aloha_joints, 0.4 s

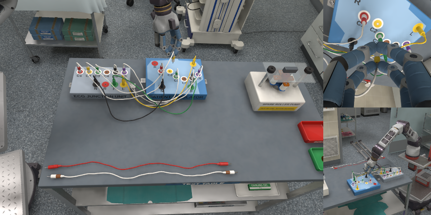R joints -8 48 64 -22 64 4, 1014 17 157, 15 -32 -93, 97 24 7, 0, tips 18 -6 146, 18 5 146, -18 8 147, -18 -9 147. Torso joints 418. Base. Camera 705 -570 767, 25 49 -84, 93 -35 8
[-0.140, 0.835, 1.109, -0.389, 1.122, 0.066, 0.00, 0.018, -0.006, 0.146, 0.018, 0.005, 0.146, -0.018, 0.008, 0.147, -0.018, -0.009, 0.147, 0.418, 0.000, 0.000, 0.000]

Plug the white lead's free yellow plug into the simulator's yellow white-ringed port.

[-0.173, 0.919, 1.055, -0.417, 1.157, 0.050, 0.00, 0.018, 0.002, 0.142, 0.018, -0.006, 0.141, -0.018, -0.008, 0.140, -0.018, 0.007, 0.139, 0.418, 0.000, 0.000, 0.000]
